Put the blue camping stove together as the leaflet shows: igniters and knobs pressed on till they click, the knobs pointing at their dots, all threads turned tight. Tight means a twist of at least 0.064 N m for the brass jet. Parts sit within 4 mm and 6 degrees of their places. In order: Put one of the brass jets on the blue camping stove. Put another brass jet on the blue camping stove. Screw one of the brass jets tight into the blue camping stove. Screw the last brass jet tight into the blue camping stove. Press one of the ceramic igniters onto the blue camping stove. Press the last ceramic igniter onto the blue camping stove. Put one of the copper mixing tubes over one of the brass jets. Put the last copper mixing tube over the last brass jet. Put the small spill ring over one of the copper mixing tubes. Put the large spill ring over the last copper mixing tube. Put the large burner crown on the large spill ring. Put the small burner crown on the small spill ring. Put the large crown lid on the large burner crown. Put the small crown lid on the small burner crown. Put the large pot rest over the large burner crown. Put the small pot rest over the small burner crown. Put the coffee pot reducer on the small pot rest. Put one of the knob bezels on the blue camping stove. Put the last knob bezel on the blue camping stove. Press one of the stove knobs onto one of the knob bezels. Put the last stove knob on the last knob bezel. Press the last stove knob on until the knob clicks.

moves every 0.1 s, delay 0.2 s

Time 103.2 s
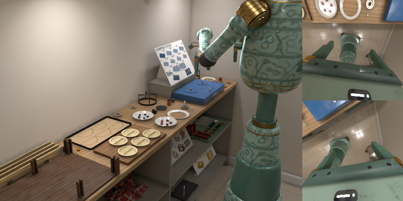C521 R658625782501600499570500572110e711587736 L583625707501600499570500572110e577586637

hold
B501503499
B505509497
B510519493
R497499499 L497500499 B515528490
B520537487
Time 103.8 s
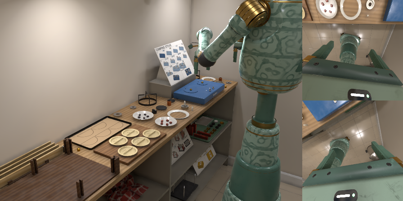C521 R657625781500600499570500571110e709587736 L582624706500600499570500571110e575586637

B524543484
B527548482
B528551481
B529553481
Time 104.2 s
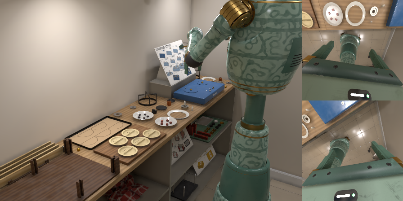C521 R644625776501600499573500568110e697587729 L566625704501600499573500568110e560586635

B529554480
L499500499 B528552481
B526548483
B523542485
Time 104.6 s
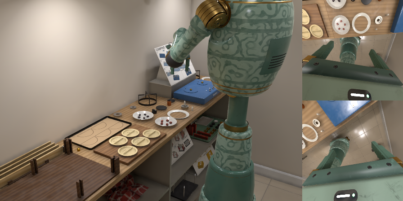C521 R628625770501600499577500564110e678587720 L546625702501600499577500564110e536586634

B519535487
B514526490
B509517494
hold
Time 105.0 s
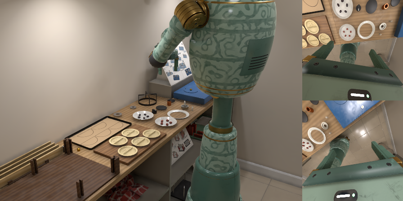C521 R615625765501600499579500561110e662587713 L530625702501600499579500561110e516586633

hold
hold
hold
hold
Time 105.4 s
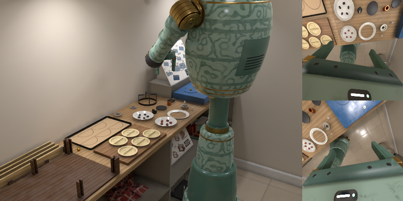C521 R613625765501600499580500560110e658587712 L528625701501600499580500560110e511586634

hold
R499500499 L499501499
R501504500e509497506 L501504500e494501501
R501510500e516496510 L501509500e489503502
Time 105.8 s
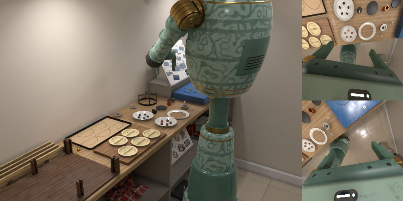C521 R613625765501600499580500560110e658587712 L528625701501600499580500560110e511586634

R501515500e517500511 L500515500e487508502
R499520500e514505510 L500520500e489512501
R499524500e511508508 L499525499e490515501
R500526499e509510507 L500526499e491516500
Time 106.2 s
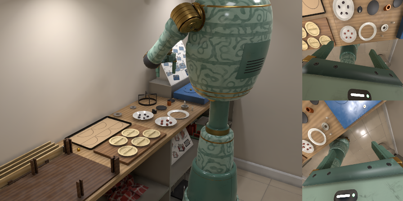C521 R613630765501600499580500560110e663586715 L528630702500600499580500560110e508587634

R500525499e508512505 L500524500e493516501
R500521500e506513505 L500521499e493516501
R500519500e505513505 L500520499e494516501
R500518500e505513505 L500519500e494516502
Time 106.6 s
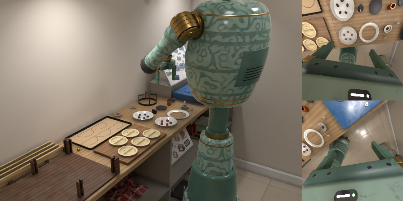C521 R613641765501600499580500560110e667590718 L528640702500600499580500560110e504594634

R500522499e504515504 L500522500e495517502
R500522500e504515504 L500522500e494517502
R500521500e504515504 L500521500e494517502
R500521500e504515504 L500521499e494517502
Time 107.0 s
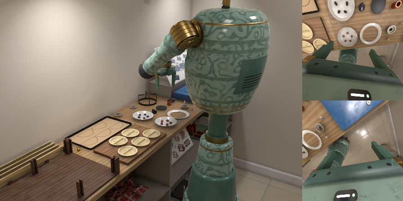C521 R613650765501600499580500560110e669596720 L528649702501600499580500560110e502601635

R500522499e503516504 L500522499e495518502
R500519499e503515504 L500520500e495517502
R500520500e503514504 L500521500e495517502
R500521499e503514504 L500521499e494516502
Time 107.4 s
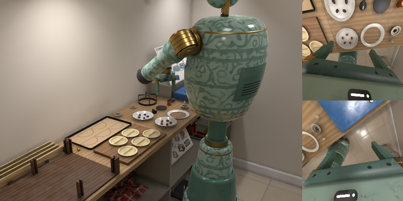C521 R613659765501600499580500560110e670603722 L528658702500600499580500560110e500608636

R500520500e503514504 L500519499e493515503
R500519500e503514504 L500519500e493515503
R500521499e503515505 L500521500e493515503
R500520499500499500500e503514505 L500521500e492514504
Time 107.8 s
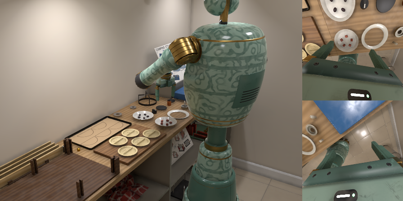C521 R613667765501600499580500560110e671609723 L528667701500600499580500560110e497615636

R500516500e503512506 L500517499e491512505
R500511500e503508506 L500511499e491508505
R500506499e503501505 L500505500e493500504
Le496496503
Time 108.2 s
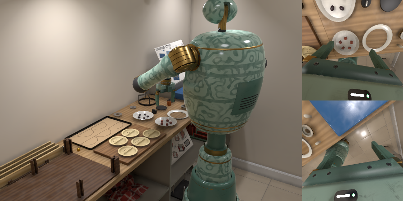C521 R613675765501600499580500560110e672614725 L528675701500600499580500560110e494621638

hold
hold
L500500499
R500500500 L500500499500500500460
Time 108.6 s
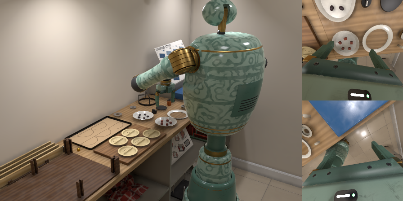C521 R613676765501600499580500560110e673615727 L528676702501600500580500560110e492620639

L495500496500501500460
L488500490500503500460
L477500481500505500460
L467500472500508500479
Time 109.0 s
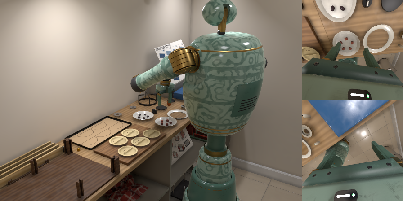C521 R613676765501600499580500560110e673615727 L527676701501600500580500559064e491620638

L457500465500510500500
L450501459500511500500
L447500457499512500500e475495447
L446500456499513500500
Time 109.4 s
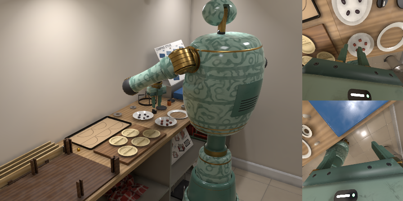C521 R613676765501600499580500560110e673615727 L512676688500600500587500549029e482619626

L446500456500513500500
L446501456500512500500
L446500456499513500500
L447500457499513500500
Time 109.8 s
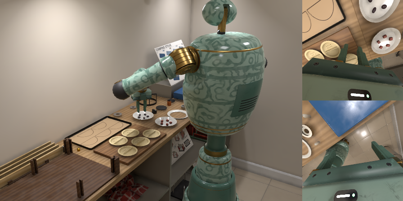C521 R613676765501600499580500560110e673615727 L489676670501600500595499532029e473616603

L446500457500513501500
L445500456500513501500
L445500456500513500500
L446500456500512500500
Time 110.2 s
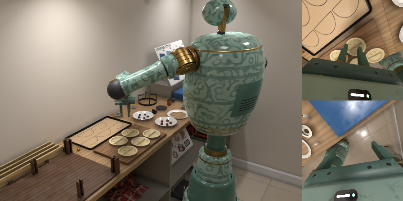C521 R613676765501600499580500560110e673615727 L467676651500600500599500514029e469609583

L446500456500513500500
L446499457500513501500
L446500456500513501500
L446500456500513501500
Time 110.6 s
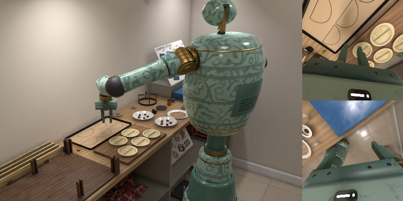C521 R613676765501600499580500560110e673615727 L445676633501600500600499496029e470601569

L448507458500513500500
L451518461500512500500
L462532470500509501500
L476543481499506501500
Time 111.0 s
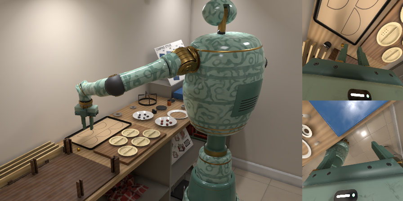C521 R613676765501600499580500560110e673615727 L423678614501600500598499479029e470598566

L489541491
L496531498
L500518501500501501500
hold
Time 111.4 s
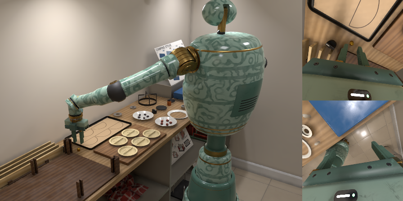C521 R613676765501600499580500560110e673615727 L414693607501600500596499472029e471608574

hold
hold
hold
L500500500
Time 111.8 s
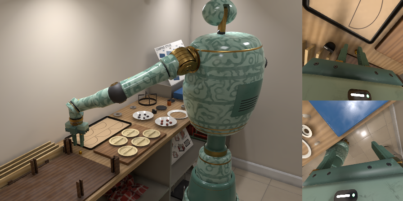C521 R613676765501600499580500560110e673615727 L414696607501600500596499471029e471610577

L500499499
L501493498500503500500
L503489495500509500500
L505490489500518501500
L507495484500525500500
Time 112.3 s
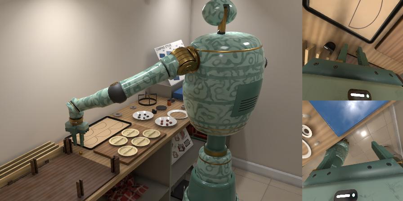C521 R613676765501600499580500560110e673615727 L414695607501600500595499469029e471610576

L508500482500528500500
L507504485500526500500
L505508490500518500500
L503511494500510500500
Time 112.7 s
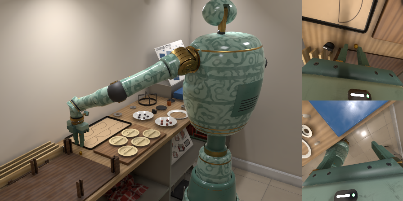C521 R613676765501600499580500560110e673615727 L416693601500600499581500441029e472606568

L502508497500504500500
hold
hold
hold
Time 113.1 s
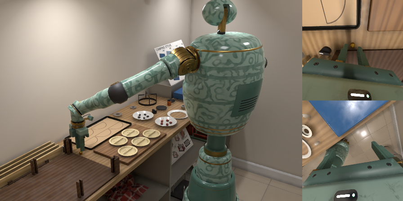C521 R613676765501600499580500560110e673615727 L418697598500600500568500427029e473607567

L500501500
L500506500
L500511500
L500514500
L500513500
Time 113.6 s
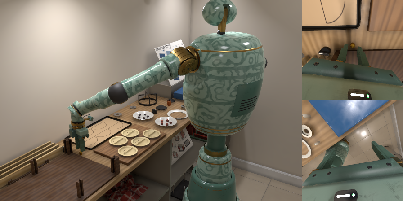C521 R613676765501600499580500560110e673615727 L418697598500600500569500427029e473607567

L500509500501500500500
L500505500
hold
hold
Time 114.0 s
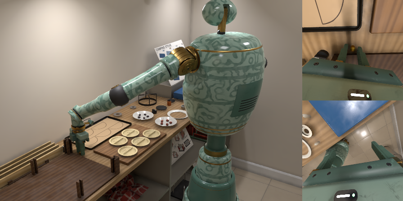C521 R613676765501600499580500560110e673615727 L418703598500600500569500427029e474611570

L500499500500500500478
hold
hold
hold
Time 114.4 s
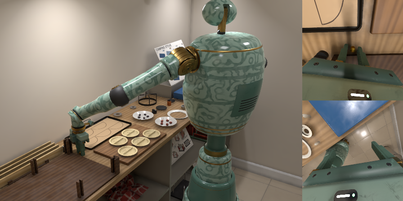C521 R613676765501600499580500560110e673615727 L418703598500600500568500427029e474612571

hold
hold
L500491499
L500480499
L500465499
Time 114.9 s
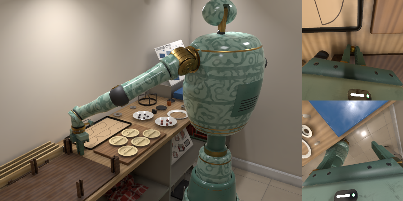C521 R613676765501600499580500560110e673615727 L418703598500600500568500427014e474612571

L501453500
L501441500
L501441499500498499500
L500461499500486499500
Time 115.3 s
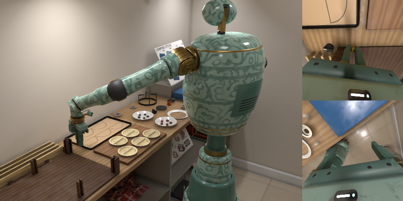C521 R613676765501600499580500560110e673615727 L418687598500600500568500427014e473603564

L500484500500475499500
L500498501500475499500
L500500500500483500500
L500500500500491500500
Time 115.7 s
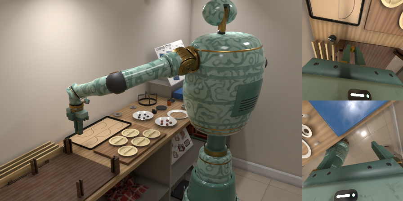C521 R613676765501600499580500560110e673615727 L418674598500600500583500445014e472593559

hold
hold
L500499499
hold
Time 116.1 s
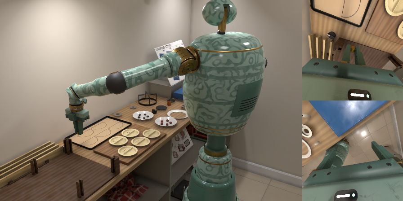C521 R613676765501600499580500560110e673615727 L418674598500600500589500455014e472593559

B500497502
B501491505
B502483508
B504476512
B505470516
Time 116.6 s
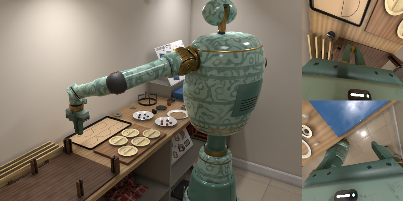C521 R613676766501600499579500561110e674615728 L419674597501600500589500455014e474593559

L501499501 B505465519
B506459521
B507453525
B508448528
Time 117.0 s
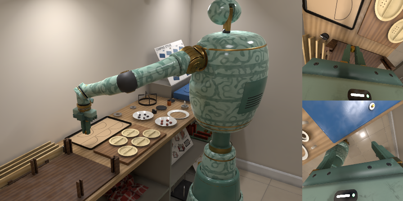C521 R615676775501600499577500564110e677615740 L428674599500600500591500459014e485593563

B509445529
B510441531
B510439532
B511435534
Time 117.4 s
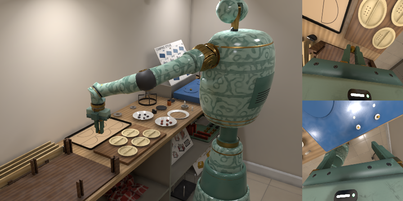C521 R618676792501600500571500570110e683615762 L446674602500600500594500466014e505593570

B511434535
B511434536
B511434535
B511433535
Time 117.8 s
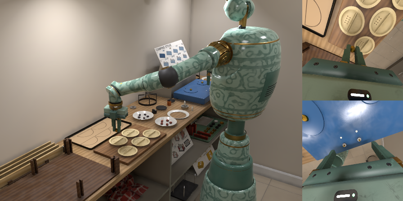C521 R620676813501600500564500577110e687615790 L467674607500600500597500476014e529593581

B511436534
B511437533
B510440531
B509444530
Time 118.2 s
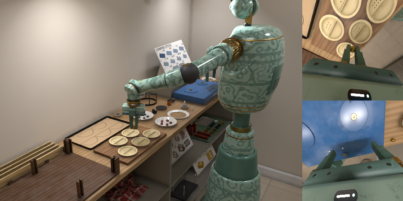C521 R619676836501600500556500583110e689615819 L488674615500600500599500486014e553593595

B508447528
B507452525
B507457522
B506463520
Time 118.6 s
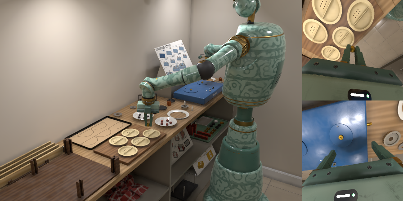C521 R617676855501600500549500587110e688615844 L506674623500600500600500494014e572593609

B505469517
B503476513
B502483509
B501489506
